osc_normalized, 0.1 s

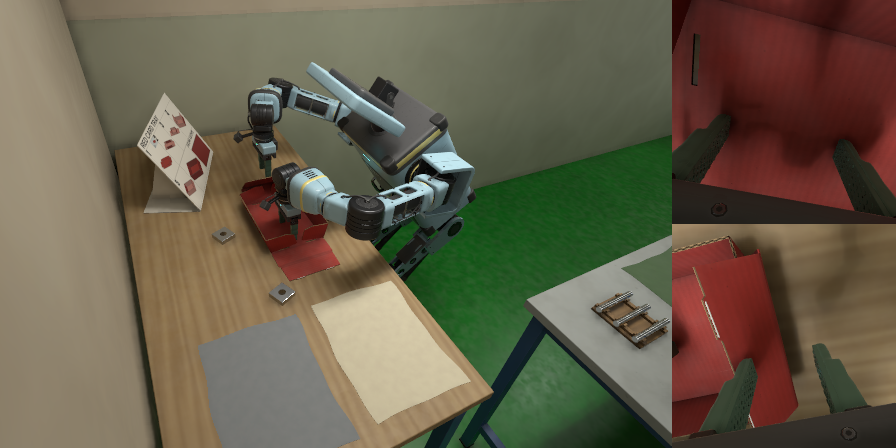R 513 -162 921, 0 -1 -100, 2 -100 1, 50. L 511 54 815, 0 0 -100, 2 -100 0, 91. Base. Camera 878 1029 1688, -38 -68 -63, -89 45 6

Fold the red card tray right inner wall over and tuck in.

[-0.002, 0.042, -0.014, 0.013, 0.010, -0.001, 0.04, 0.000, 0.000, 0.000, 0.000, 0.000, 0.000, -0.66, 0.000, 0.000, 0.000]
